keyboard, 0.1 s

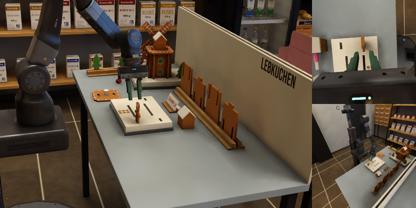R -54 646 1524, 13 93 -35, -94 1 -33, 27. Base. Camera 775, 2 40 91, 100 -4 0

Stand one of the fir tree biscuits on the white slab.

> a9 r3 w20 q3 z3
